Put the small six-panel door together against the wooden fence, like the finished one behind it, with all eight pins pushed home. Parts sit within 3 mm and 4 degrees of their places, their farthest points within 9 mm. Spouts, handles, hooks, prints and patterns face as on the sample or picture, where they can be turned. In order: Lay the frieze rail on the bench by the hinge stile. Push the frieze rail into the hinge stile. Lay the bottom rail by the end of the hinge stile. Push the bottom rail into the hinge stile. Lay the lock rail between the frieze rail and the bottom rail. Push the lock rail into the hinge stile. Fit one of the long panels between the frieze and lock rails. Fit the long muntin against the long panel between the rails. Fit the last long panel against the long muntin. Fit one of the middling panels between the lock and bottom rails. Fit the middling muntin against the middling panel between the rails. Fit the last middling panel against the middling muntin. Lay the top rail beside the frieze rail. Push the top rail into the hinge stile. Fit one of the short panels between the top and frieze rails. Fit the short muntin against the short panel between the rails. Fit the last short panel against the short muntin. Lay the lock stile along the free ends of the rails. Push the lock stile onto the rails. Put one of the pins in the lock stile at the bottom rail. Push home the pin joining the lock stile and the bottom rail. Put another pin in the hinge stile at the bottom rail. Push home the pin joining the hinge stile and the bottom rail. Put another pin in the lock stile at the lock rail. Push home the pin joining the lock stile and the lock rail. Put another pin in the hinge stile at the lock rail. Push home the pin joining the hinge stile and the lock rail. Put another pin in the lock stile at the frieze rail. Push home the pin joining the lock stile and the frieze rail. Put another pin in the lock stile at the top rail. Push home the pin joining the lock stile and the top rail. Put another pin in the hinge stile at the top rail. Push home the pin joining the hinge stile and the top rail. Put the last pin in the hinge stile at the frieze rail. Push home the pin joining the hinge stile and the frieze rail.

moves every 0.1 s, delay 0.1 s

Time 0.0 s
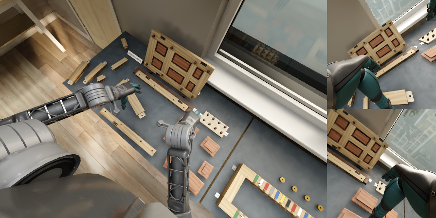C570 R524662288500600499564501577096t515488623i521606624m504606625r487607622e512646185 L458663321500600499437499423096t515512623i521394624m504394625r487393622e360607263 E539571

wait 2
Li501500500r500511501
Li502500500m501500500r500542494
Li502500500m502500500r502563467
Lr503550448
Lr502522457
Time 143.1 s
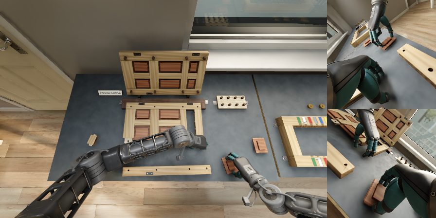C569 R583689247499600503478497597056t515511625i524581626m506582626r490540566e640568211 L540693271500600499400500502048t515485624i524422626m505423625r490460566e431638248 E500569

Ri500495500 L500497501
Rt500504500i500501500m500494500 L500487501m499503499
Rm500494500 L498476502501498500500m499502499
Rm500499500 L488473502501493500500m500499500
L478478500500487500500m502496501
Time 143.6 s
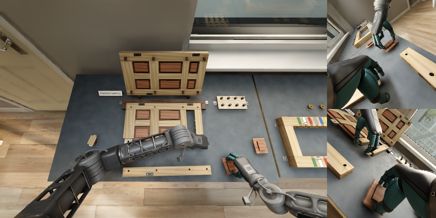C569 R583689248499600503478497597052t515511625i524579626m506577626r490540566e640568210 L540686271500600500400500500046t515485624i524422626m503427624r490460566e430638248 E500569

R500503498t500505500 L471488499499483500500m503496501
Rt500505500 L468496500500481500500
Rm500499500 L467500500500480500500
L467500500500481500500
Rm500499500 L468500500500481500500
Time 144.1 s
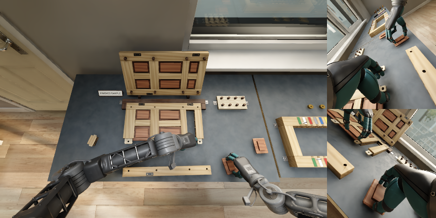C569 R583689247499600502478498597051t515513625i524580626m506579625r490540566e640568211 L524681271500600500406500467048t515485624i524422626m506423625r490460566e416640238 E500569

Rt500506500 L468500500500481500500
L468500500500481500500
Rm500499500 L467500501500481500500
L467501501500481501500
R500501500 L467501501500481501500
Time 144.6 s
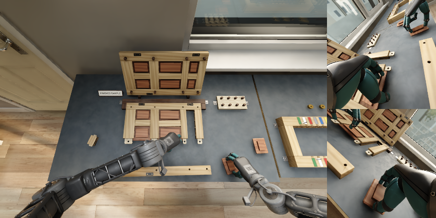C569 R583689247499600502478498597051t515514625i524580626m506579625r490540566e640568211 L506681272501600500423500436048t515485624i524422626m506423625r490460566e404640224 E500569

R500491500t501502499i500499500m500499500 L468500501500481500500
R499479502t501507498i499496499m500496499r500500499 L468500500500481500500e484494478
R492473510500501500500t501511498i499492499m500493499r500500497 L468500501500481500500
R481476520500503500500t501514498i499492499m500493499 L468500501500481500500
R470486528500505500500t499501501i500496501m500496501r500500502 L467500500500481501500
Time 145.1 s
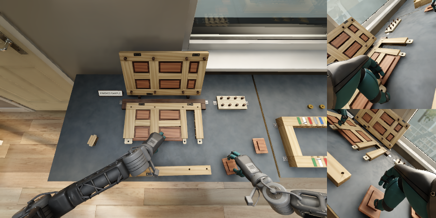C569 R581681250499600502479498598035t516524623i523574625m506574625r490540564e640561214 L489681273501600499450500413048t515485624i524422626m506422625r490460566e395638212 E500569

R463495532500506500500t499499502i501497501m500497501r500500503 L467500500500481501500
R459499532500506500500t499499501i501497500m500496500 L468500501501481500500
R455500528500507500500t500503500i500494500m500495500 L468501501501481500500
R451500517500507500500t500505500i500494500m500495500e476584475 L468501501500481500500
R448501506500506500500i500495500m500496500e467579483 L467500501500481501500
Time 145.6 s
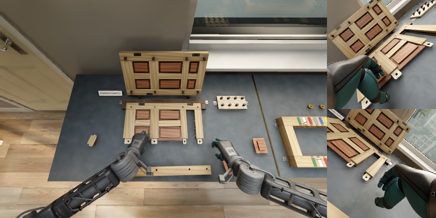C569 R560678266500600502491498600025t515527624i524567626m506567625r490540566e638588203 L471681273501600500484500401048t515485624i524422626m506422625r490460566e390634200 E500569

R448502496501506500500t500504500i500494500m500495500e461570485 L467500501500481501500
R452505489501505500500t500504500i500494500m500495500 L468500500500481500500
R467516489500504500500t500505500i500494500m500495500 L468500500500481500500e495493489
R484526494500502500500t500504500i500494500m500495500 L468500501500481500500e495494490
R496526499t500505500i500494500m500495500 L469500502500481500500e497495489
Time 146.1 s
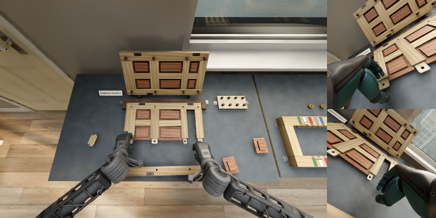C569 R538683263500600502501498600010t515534625i524558626m506560625r490540566e619621195 L454681273500600500519500402048t515485624i524422626m506422625r490460566e387631193 E500569

R500520500t500505500i500494500m500495500 L469501500500481500500e499496489
R501511499t500505500i500495500m500495500 L468500500500481500500
Rt500505500m500495500 L468500501500481501500
Rt500502499i499497499m500499499 L468500501500481501500
Rt500508497i499495498m500496498r500500499 L469501501500481500500
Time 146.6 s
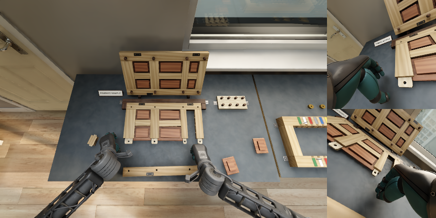C569 R537690263500600502501498600000t515540625i524551626m506552625r490540566e616624194 L436681274500600500552500415048t515485624i524422626m506422625r490460566e386628187 E500569

Rt501513495i498494497m500494497r500500497 L468500501500481500500
Rt501511496m500495498 L467500501500481500500e503500496
Rt501503499i499499499m500499500r500500497 L468500501500481501500e503501497
Rr500500497 L468500501500481501500e505502497
Rr500500497 L468500500500481500500e506503497
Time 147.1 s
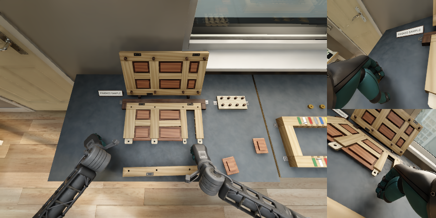C569 R537690263500600502501498600000t515542624i523551625m507551625r490540563e616624194 L419681275500600500579500439048t515485624i524422626m506422625r490460566e388628183 E500569

Rr500501498 L468501500500481500500e507505498
L470502501500482500500e507506500
L474503501500484500500e507505502
L481507501500489501500
L488510501500493501500
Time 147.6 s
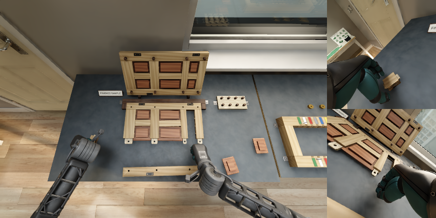C569 R537690263500600502501498600000t515542624i523551625m507551625r490541560e616624194 L403682275501600500594499467048t515485624i524422626m506422625r490460566e391631182 E500569

L494507500
L498502500500499500500
hold
L500500500
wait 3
L501500499
hold
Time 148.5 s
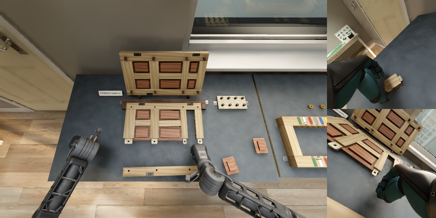C569 R537690263500600502501498600000t515542624i523551625m507551625r490541560e616624194 L401685275500600500596500471048t515485624i524422626m506422625r490460566e392632182 E500569

hold
hold
R500489500499500500500t500501500i500500501m500502500r500500501
R504479499t500488502i502513502m500514502r500500503
R518479496499498500500t500474501i501522501m500524501r500499505
R533485491499496500500t500471500i500527499m500525500r500499505
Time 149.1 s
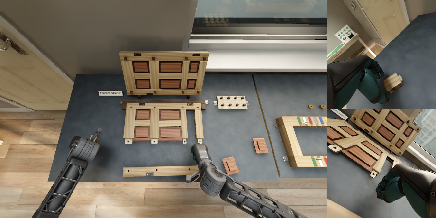C569 R538686263500600501501499600000t515540624i524554627m507555625r490541561e618622194 L401685275500600500596500471048t515485624i524422626m506422625r490460566e392632182 E500569

R543491488499495500500i499518499m500518499 L501501500
R547497487500494500500i499511498
R548500486500494500500
R549500486500494500500i500502500
R550500486500494500500
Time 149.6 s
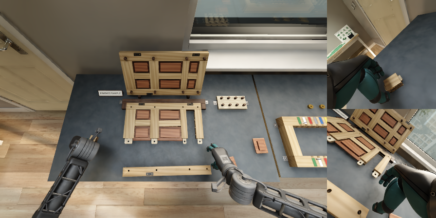C569 R559681256500600501491499600056t515511624i524582625m507582625r490540566e637591200 L401685275500600500596500471048t515485624i524422626m506422625r490460566e392631182 E500569

R549501487499494499500
R544502488499494499500
R538503489500495500500
R526507492
R516510495500499500500
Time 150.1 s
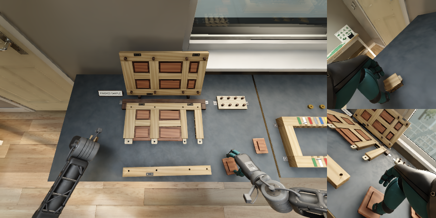C569 R583682249500600500479500598057t515511624i524582626m507582625r490540566e640559217 L401685275500600500596500471048t515485624i524422626m506422625r490460566e392632182 E500569

R507508498
hold
hold
hold
R492505498501500500500
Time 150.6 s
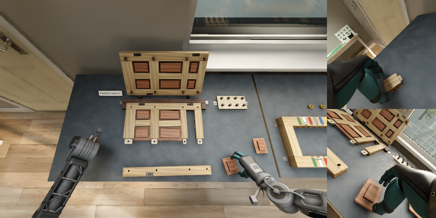C569 R587685248500600500478500598056t515511624i524582626m507582625r490540566e640559216 L401685275500600500596500471048t515485624i524422626m506422625r490460566e392632182 E500569

R486510497
R488513497501500500500
R495512499
R499507500
hold
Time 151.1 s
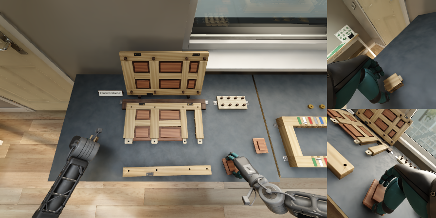C569 R583689247500600502478498598057t515510624i524582626m507581625r490540566e640568211 L401685275500600500596500471048t515485624i524422626m506422625r490460566e392632182 E500569

Rt500501500
Rt500502500
Rt500506500i500495500m500496501
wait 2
Ri500495500m500495500
Ri500494500
Rm500495500
Rt500501500m500495500
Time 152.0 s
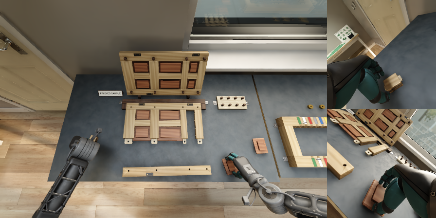C569 R583689248500600502478498598052t515511624i524580626m507576625r490540566e640568211 L401685275500600500596500471048t515485624i524422626m506422625r490460566e392632182 E500569

Rm500495500
Rm499500500
Ri499493499
Rm500501500
hold
Rt501502500i500494499
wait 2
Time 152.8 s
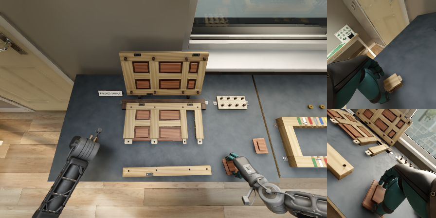C569 R583689248500600502478498598051t514510624i524576625m506575625r490540566e640568211 L401685275500600500596500471048t515485624i524422626m506422625r490460566e392632182 E500569

Rt501503500i499500500
Rt501508500i499498500m500497500r500500499
Rt501514499i499495499m500494499r500500497
Rt501517498i499493499m500493498
Rr500500497
R501501499i499492499m499492498r500500497
R501492499t501515499
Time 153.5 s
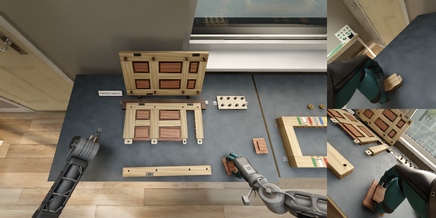C569 R583689247500600501478499598046t514514624i523575625m507575625r490540563e640568211 L401685275500600500596500471048t515485624i524422626m506422625r490460566e392632182 E500569

R499480500501501500500t501513499i500491499m500492499r500500497
R491473510501502500500
R481474520500503500500i500493499r500501497
R470484528500504500500
R463494533500505500500
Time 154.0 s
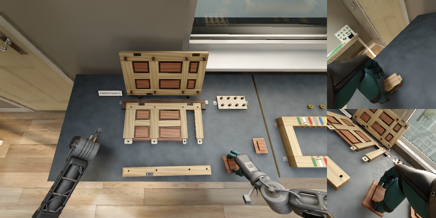C569 R579680251500600502481498598043t515515624i524573625m507573625r490540559e640561215 L401685275500600500596500471048t515485624i524422626m506422625r490460566e392632182 E500569

R459500532500506501500r500501499
R457500527500506501500
R452500517501506500500e474585470
R448500507501506500500r500501499e464581478
R446501496500506500500e458572483
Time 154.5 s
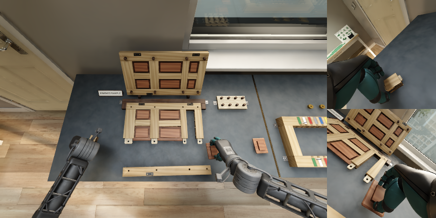C569 R558678266500600502492498600043t515515624i524573625m507573625r490542557e635597199 L401685275500600500596500471048t515485624i524422626m506422625r490460566e392632182 E500569

R450504489500506500500e456559485
R465515490
R482526494500502500500
R495526498
R499520499
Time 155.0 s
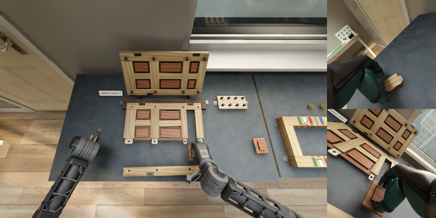C569 R537685263500600502501498600043t515515624i524573625m507573625r490543556e616624192 L401685275500600500596500471048t515485624i524422626m506422625r490460566e392632182 E500569

R500511500
R500504500
hold
hold
R501502502 L501504508500500501500
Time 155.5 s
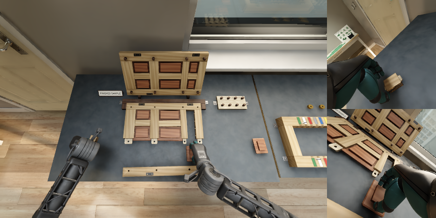C569 R536689263500600501501499600043t514515624i524573625m507573625r490543556e614625192 L401685275500600500596500471048t515485624i524422626m506422625r490460566e392632182 E500569

R501500505501501500500 L502508516501500502500
R501500511 L502512515501500502500
R500500516 L501513508
R500500517
R500500518 L500502500
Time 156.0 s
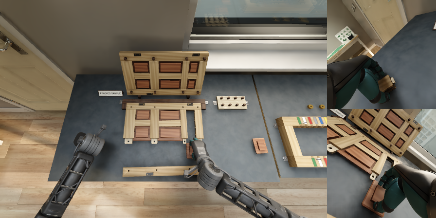C569 R537689268500600502502498600044t514514624i524573625m507573625r490543556e613627194 L402690280498600500596502471048t515485624i524422626m506422625r490460566e395635187 E500569

R499500520t502516498i499495499
R499500521
R499500526e495507518
R499500533
R499500537
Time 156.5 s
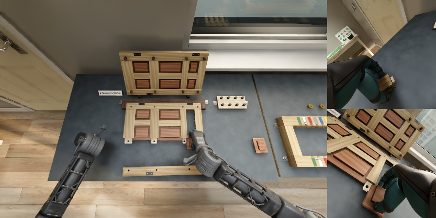C569 R537689280500600502502498600043t514514624i523573625m507573625r490543556e610630200 L402690280498600501596502471048t515485624i524422626m506422625r490460566e395635187 E500569

R499500537
R499500536
R499500537
R499500537
R499500536e490503524
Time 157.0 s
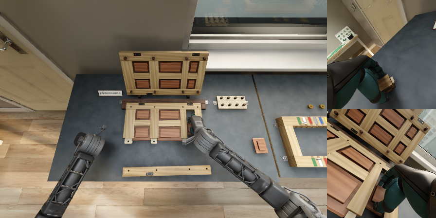C569 R537689299500600502502498600043t514514624i523573625m507573625r490543556e605634212 L402690280498600501596502471048t515485624i524422626m506422625r490460566e395635187 E500569

R499500531
R499500526
R499500519
R499500512
R499500506t504515498
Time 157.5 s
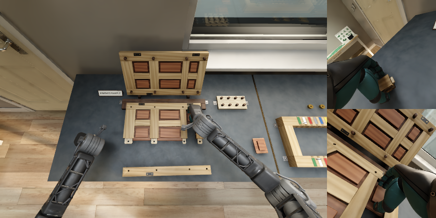C569 R537689313500600502502498600043t514514624i523573625m507573625r490543556e600635222 L402690280498600501596502471048t515485624i524422626m506422625r490460566e395635187 E500569

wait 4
L499500501
hold
hold
hold
R500500500t502508500i500497500m500497499 L499500501t500495500i500506500m500505500
R502500499t500499500i500499500m500499500
Rt500498500i500502500m500502500 Lt500495500i500506500m500505500
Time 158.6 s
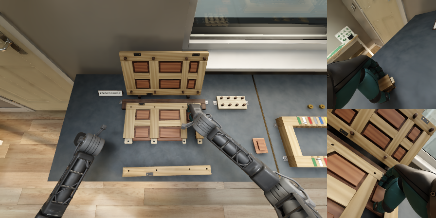C569 R537689314500600502502498600044t515514624i524573625m507573625r490543556e600635223 L402690280498600501596502471043t515482624i524425626m506425625r490460566e395635187 E500569

Rt500496500i500504500m500504500 Lt500496500i500506500m500505500
Rt500496500i500508500m500510500r500499502 Lt500496500i500506500m500505500
Rt500497500m500510500r500499505 L500501500t499496500i500506500m500505500
Rt500501500m499511500r500499505 Lt500501500i500501500m500505500
Ri500504500m499510500r500499506 Lt500497499i500503499m500501499
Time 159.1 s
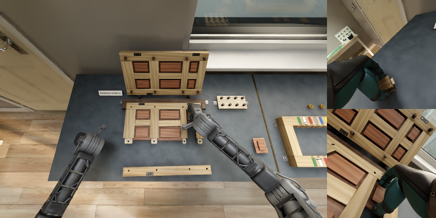C569 R538689313500600502502498600055t514509624i523579625m507577625r490542559e601635222 L402691280498600501596502471032t515478625i524432626m506432625r490460566e395635187 E500569

R501498502t501503500m500510501r500499505 Lt501490498i499505498m500503498r500500498
R503488502499500500500m500510501r500499504 Lt501484497i499507498m500504498r500500497
R507479500498500500500t500501500i501504500m500509501 Lm500505498r500500497
R521480493i500501500m500502501 Li499508498m499506498r500500497
R537488485i500499500m500495500 Lr500500497
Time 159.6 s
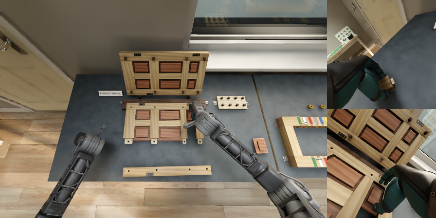C569 R540683313500600501502499600059t515512624i524583625m506588625r490540566e602634222 L402691280498600501596502471030t515477624i524433625m507432625r490460563e395635187 E500569

R546496480499499500500m500494500e541471479 Lr500500497
R549499479 Lr500499497
R550500480
R550501479500499500500 Lr500499497
R550501478
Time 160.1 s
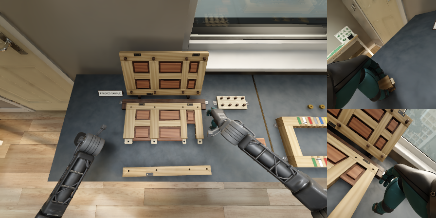C569 R564681302500600500501500600056t515512624i524582625m506582625r490540566e622619211 L402691280498600501596502471030t515477624i524433625m506433625r490459558e395635187 E500569

R551500479
R551500479 Lr500499499
R550500479 L500498500
R549500480500499500500 L500489500
R546500482e510423532 L501479500e494497502
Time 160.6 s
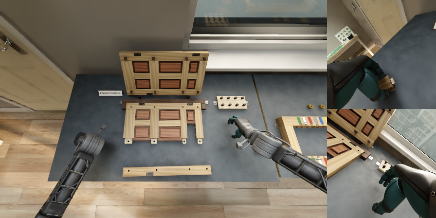C569 R591681291500600501500499600056t515512624i524582625m506582625r490540566e638588205 L402690280498600501596502471030t515477624i524433625m506433625r490458556e395635187 E500569

R545500482e501433531 L511474500500503501500
R549499481500500500500 L524474499500507501500
R551500477499499500500 L539483496500511500500
R551500477 L549494495500513500500
R547501480 L553499496500514500500e509507507
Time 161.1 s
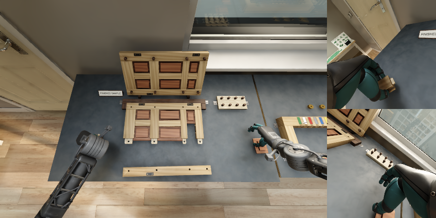C569 R616681280500600500497500600056t515512624i524582625m506582625r490540566e640557214 L414679279497600501592503460030t515477624i524433625m506433625r490457556e394634188 E500569

R541503482500500500500 L554500496500515500500e510508509
R530507486 L553500496499515500500e512509510
R518511491 L553500496499514499500e515510510
R508509496500499500500 L553500497500514499500e517510510
L552501496500515500500e519511510
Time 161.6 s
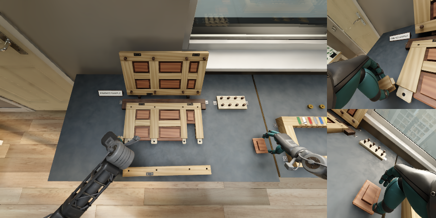C569 R633684273500600500497500600056t515512624i524582625m506582625r490540566e640557207 L443679277498600501578503437030t515477624i524433625m506433625r490457556e401639193 E500569

L553500496500515500500e520511511
R501500500 L553500496500515499500e522510512
L553500496500514499500e523509512
L553500496500514500500e524508513
L553500496500515500500e525507513
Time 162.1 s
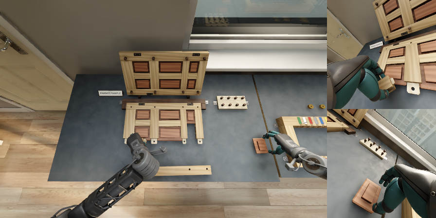C569 R633685272500600500496500600056t515512624i524582625m506582625r490540566e640557207 L472679274498600502558503418030t515477624i524433625m506433625r490457556e412645199 E500569

R500500500 L553500496500515499500e526506513
L553500496500515499500e527506513
L553500496499515500500e528504514
L553500496499514500500e529503514
L553500497500514499500
